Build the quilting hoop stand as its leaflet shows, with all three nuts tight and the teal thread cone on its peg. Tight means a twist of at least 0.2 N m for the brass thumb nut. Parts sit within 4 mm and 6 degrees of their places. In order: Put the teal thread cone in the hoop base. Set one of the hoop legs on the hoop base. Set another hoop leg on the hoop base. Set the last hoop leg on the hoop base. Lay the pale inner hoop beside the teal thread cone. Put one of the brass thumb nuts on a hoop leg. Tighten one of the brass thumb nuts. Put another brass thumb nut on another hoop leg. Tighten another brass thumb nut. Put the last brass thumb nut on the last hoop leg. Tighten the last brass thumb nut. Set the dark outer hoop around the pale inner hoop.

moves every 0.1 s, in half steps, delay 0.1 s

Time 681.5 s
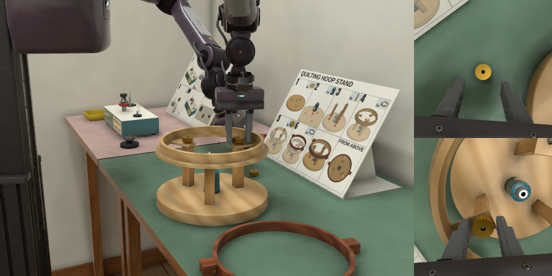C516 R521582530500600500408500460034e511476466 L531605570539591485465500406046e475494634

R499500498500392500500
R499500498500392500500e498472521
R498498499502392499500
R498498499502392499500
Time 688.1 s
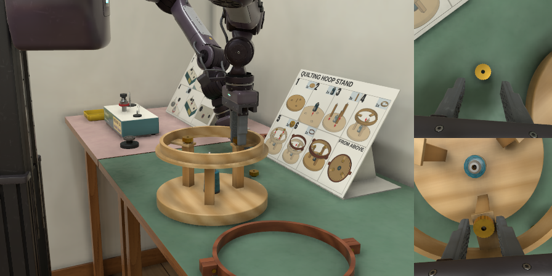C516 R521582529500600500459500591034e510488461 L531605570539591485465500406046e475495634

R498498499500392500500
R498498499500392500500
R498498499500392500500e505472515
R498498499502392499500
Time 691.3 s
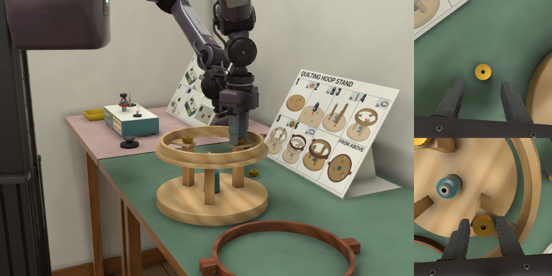C516 R521582530500600500555500584026e509462475 L531605570539591485465500406046e475494634

hold
R497500497500524500500
R497500497500568500500
R499500496500598500500
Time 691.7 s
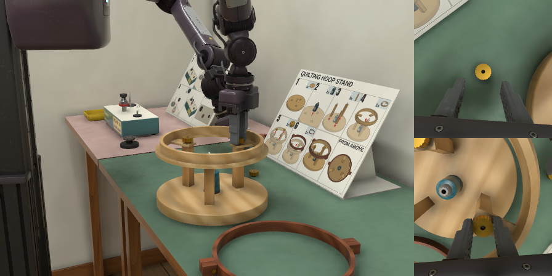C516 R521582530500600500573500568026e510464473 L531605570539591485465500406046e475494634

R499500496500608500500
R499498496500608500500
R497498497500608500500
R498498499500608500500
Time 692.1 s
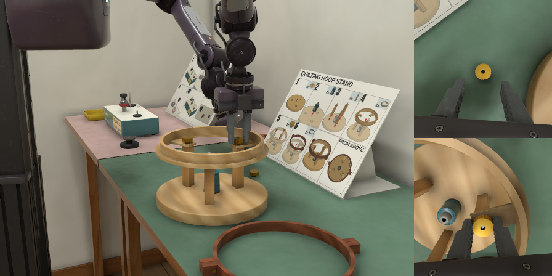C516 R521582530500600500600500503026e511472468 L531605570539591485465500406046e475494634

R499498498500608500500
R499498498500608500500
R499498498500608500500e500526494 Le503500497
R499498496500608500500
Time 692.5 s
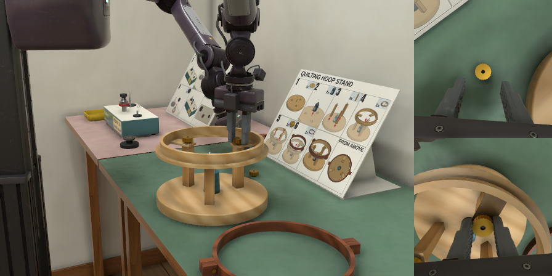C516 R521582530500600501569501428026e511479464 L531605570539591485465500406046e475494634

R499498496498606501500
R499498496498606501500
R498498499500608500500
R497498497499584498500
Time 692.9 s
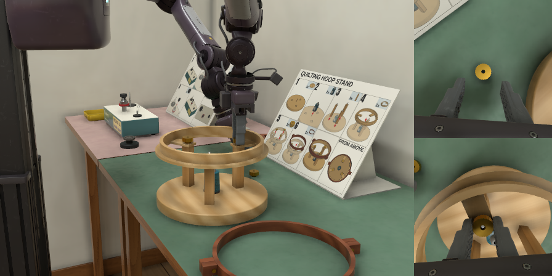C516 R521582530500600501494501400026e510486462 L531605570539591485465500406046e475494634

R497498497499540498500
hold
hold
R497498497498524501500
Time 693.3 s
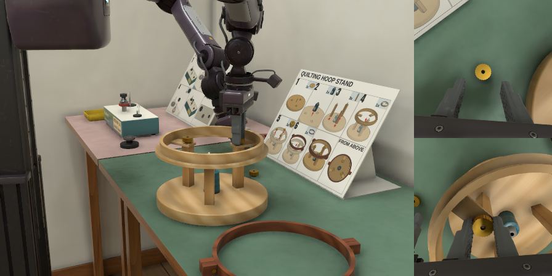C516 R521582530500600501467501406026e510487461 L531605570539591485465500406046e475494634

R497498497498550501500e502492506
R499498496500558500500e502486508
R497498497500558500500
R497498497500560500500
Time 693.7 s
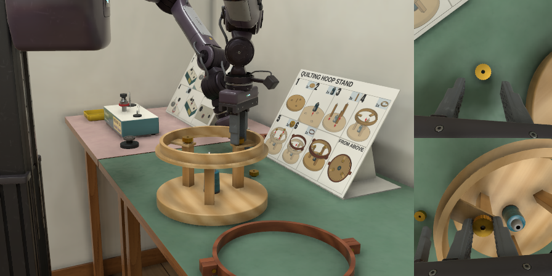C516 R521582530500600500432500427026e510486462 L531605570539591485465500406046e475494634

R499500496500560500500e502494506
R499500496500558500500
R497500497500558500500
R497500497500560500500e499506498
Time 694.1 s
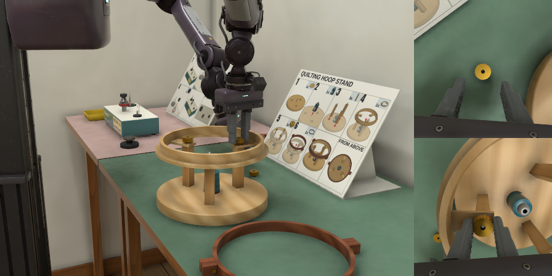C516 R521582530500600500407500464026e510487462 L531605570539591485465500406046e475494634

R499498496500488500500e501496502
hold
hold
hold
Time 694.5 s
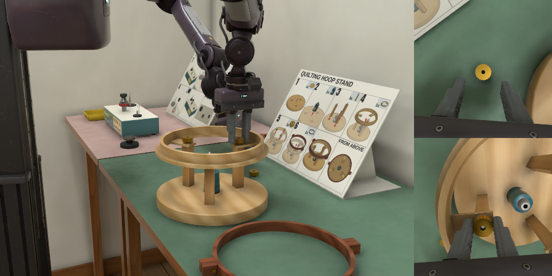C516 R521582530500600500409500460026e510486462 L531605570539591485465500406046e475494634

hold
R497500497500518500500
R497500497500540500500e500502508
R497500497500550500500e502490508
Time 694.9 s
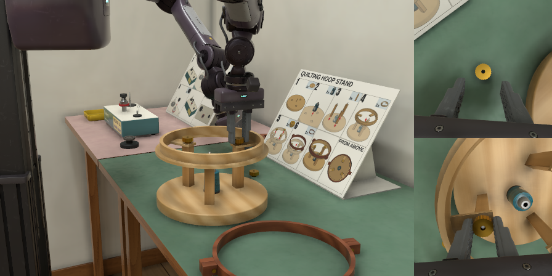C516 R521582530500600500404500473026e510487462 L531605570539591485465500406046e475494634

R497500497500550500500
R498498499500498500500
hold
hold
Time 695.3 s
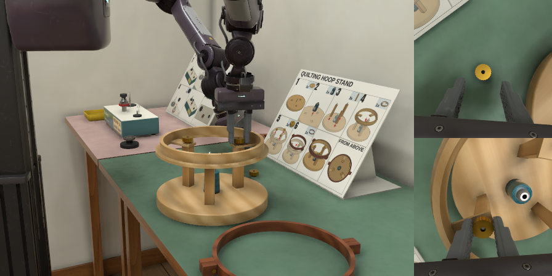C516 R521582530500600500402500481026e511485462 L531605570539591485465500406046e475494634

hold
hold
R498498499500522500500
R498498499500542500500
R498498499502552499500e498510501
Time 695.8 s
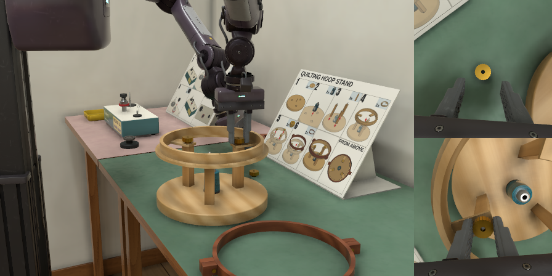C516 R521582530500600500400500492026e510487462 L531605570539591485465500406046e475494634

R498498499502550499500e500494500
R499498496500530500500
hold
R498498499
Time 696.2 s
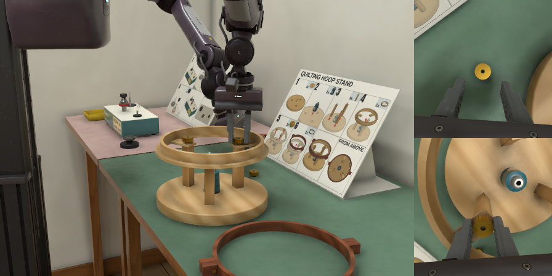C516 R521582530500600500402500520026e510486462 L531605570539591485465500406046e475494634

hold
R498498499500500500515 L499500498
L505514496
L511530495
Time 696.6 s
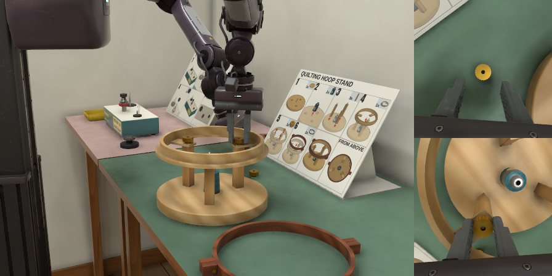C516 R521582530500600500402500520034e510486462 L532607570539591485465500406046e476495633

L515538493
L515538493
L512530492
L506520494500500500468
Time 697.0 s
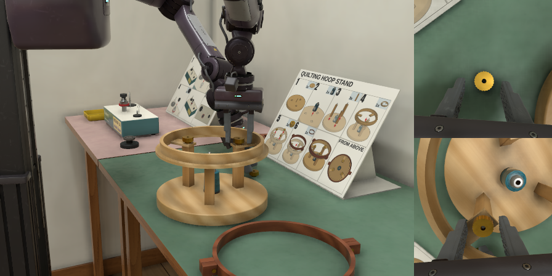C516 R521582530500600500402500520041e510486462 L535615568539591485465500406046e479500628

L503510497
L501502498
L499500498
hold
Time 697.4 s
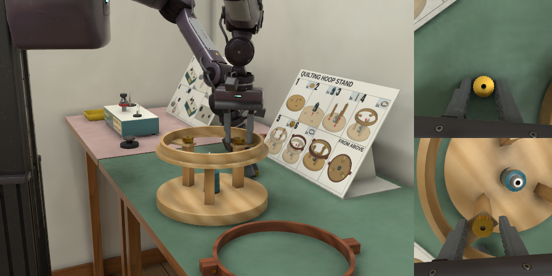C516 R521582530500600500402500520041e510486462 L536616568539591485465500406026e479501627

hold
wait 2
R498486499
R498472499e501478496
R499458496e502464501
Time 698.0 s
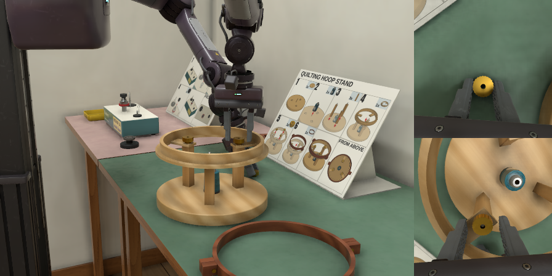C516 R521579530500600500402500520041e511484462 L536616568539591485465500406026e479501627

R499448496499498498500e502452499
R508448491499486496500e499440504
R518456482495474497500e498442507
R530468474494468495500e496454501
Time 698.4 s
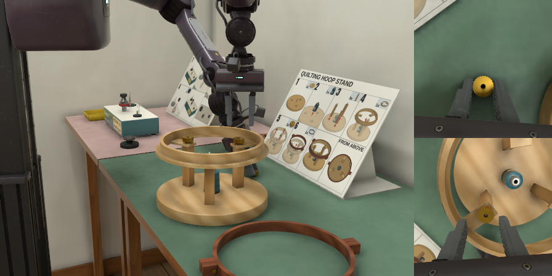C516 R525567527503600498400503506041e510472462 L536616568539591485465500406026e479501627

R541484463494466494507 L500496500
R543498456494466495500 L498486501
R543506456494466495500 L499468498
R540512454494464494500 L498442494500506500500
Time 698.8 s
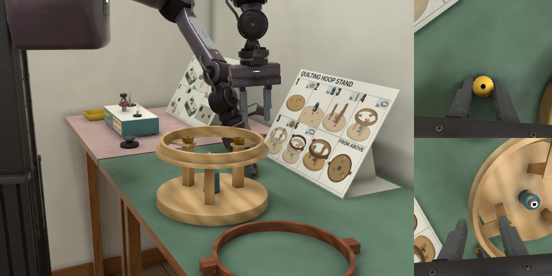C516 R535568518508600495402507480048e510467458 L536612568539591485464500407026e479500628

R539514455496464493500 L498418492500512500500
R537516455496464493500 L498406486500514500500e498448520
R534518454494466494500 L497402478500514500500e502446512
R534520454494466494500 L498404467500514500500e506450505
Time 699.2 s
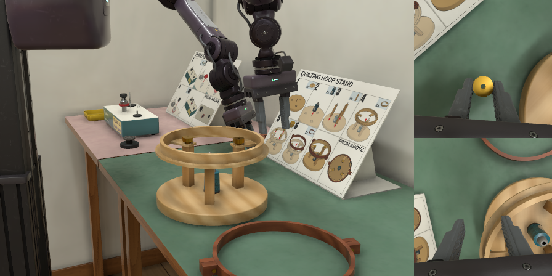C516 R543572509514599494412509454048e509466454 L536591564538591481455500411026e477488633

R534520452494464494500 L495410456500514500500e512458490
R532520453496464493500e494512475 L493418442502514499500
R530522453496466493500e495526470 L490426432502516499500
R529524451494466494500e495534468 L484438421500516500500
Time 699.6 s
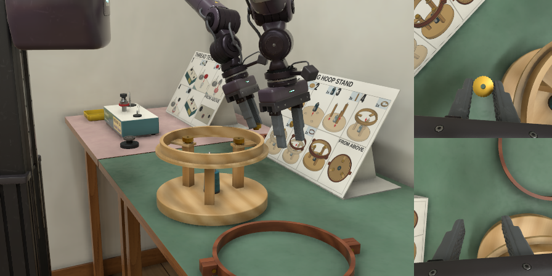C516 R551577498520598494428511431048e507468448 L534573551536590477445500417026e481480631

R530524453494464494500e493530469 L480450412500514500500
R525526453494464494500e490532466 L470464409501514502500
R525524453496464493500e487526464 L466474408500514500500
R523524453496466493500e488526468 L459486408500514500500
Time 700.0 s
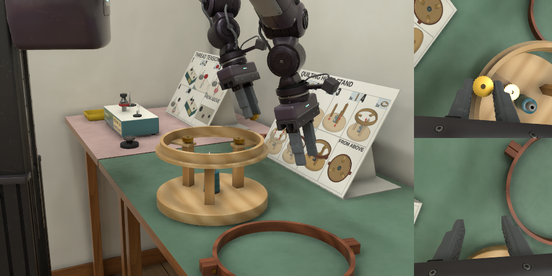C516 R557582489525597496447510416048e505474439 L529567533533591474437500422026e489476619

R522526454494466494500 L454496410500514500500
R522526454494464494500e487524471 L450502411498514501500
R522526454496464493500 L446508418498514501500
R517528453494464494500e482528474 L444514425500514500500
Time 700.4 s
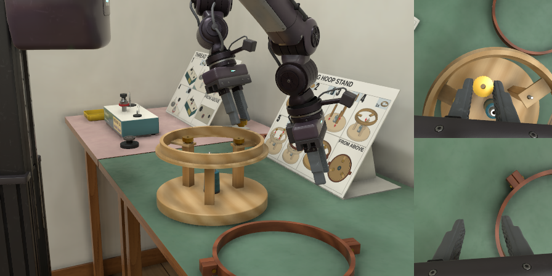C516 R562589479530595500472509404048e501479432 L519568513529591470429500430026e495479604

R518526455494464494500e481530472 L445518435499514498500
R516528456494466494500e486524481 L451520450499510498500
R516528457494466494500e487520483 L460520466500508500500
R515528460496466493500e487524485 L473520481498506501500
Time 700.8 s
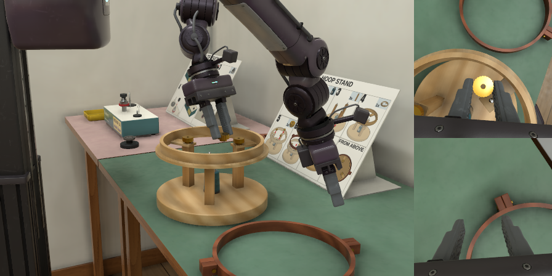C516 R567596468534594504499505400048e497484427 L509572501527591468423500436026e497483593

R512528463496468493500e491522490 L484518490498504501500
R510526470496472495500e495516497
R506522479496478495500e501520504 L496502501
R505516488497486497500e496520501
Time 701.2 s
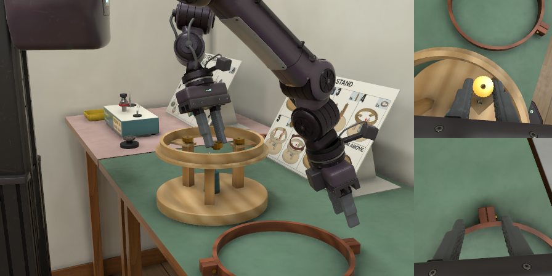C516 R569602461536593509521501402048e495488425 L507575499526591467422500437026e497484592

R501512496498490499500e502520506
R500506500e502512506
hold
R498496501
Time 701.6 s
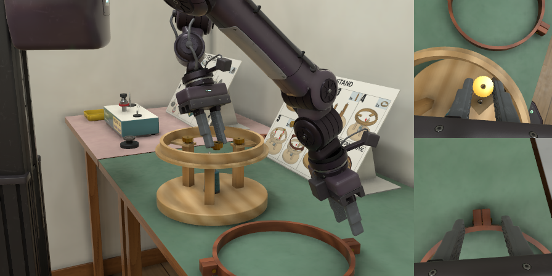C516 R570604460536593510525500403048e495490425 L507575500526591467422500437026e497484592

hold
hold
hold
R497498505
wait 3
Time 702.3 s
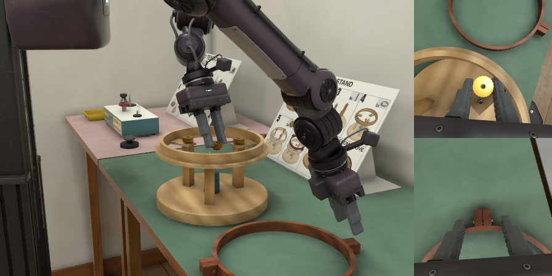C516 R570604461536593509525500403048e495490425 L507575500526591467422500437026e497484592

L487502512
L480506525
R497496503 L479508527
L482510522
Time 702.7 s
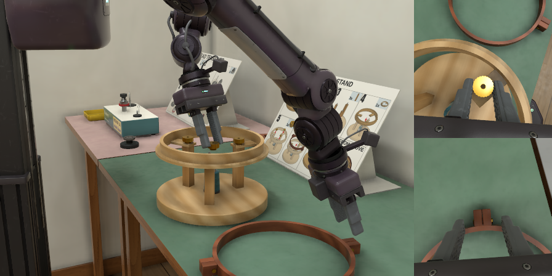C516 R570604461536593510525500403048e495490425 L504576503526591467422500437026e497485595

L489508512
L495506504
L498506501
L498508501
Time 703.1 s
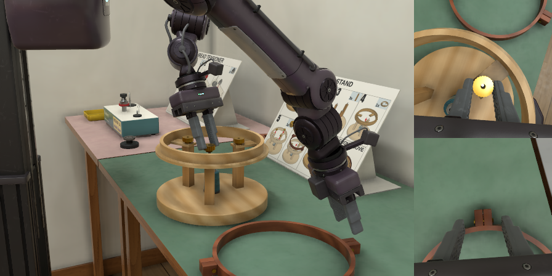C516 R570604461536593510525500403048e495490425 L503578505526591467422500437026e497486596

L498508501
L497508503
L497506503
hold
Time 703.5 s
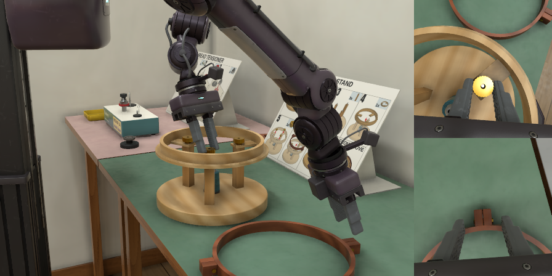C516 R570604461536593509525500403048e495490425 L503580505526591467422500437026e496487596

hold
L498500501500500500510
L498500501500500500508
hold
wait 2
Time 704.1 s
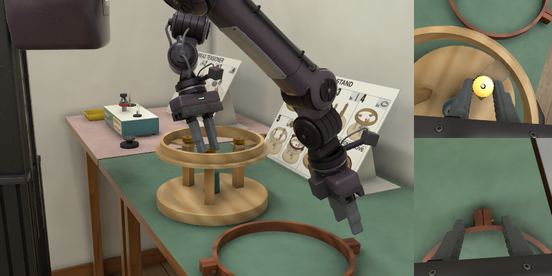C516 R570604461536593510525500403048e495490425 L503580505526591467422500437033e497487596

hold
L496500501507500504500
L496502501519500515500
L498502501527500521500
